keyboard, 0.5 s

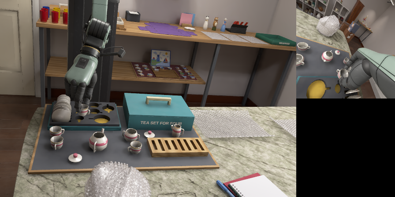R -159 450 828, -1 100 -1, -29 -1 -96, 18, tips 20 30 149, 20 81 150, 8 54 76, -13 52 67. Base. Camera 557, 6 43 90, 99 -14 0

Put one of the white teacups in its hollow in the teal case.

> d22 f23 w86 q13 x15
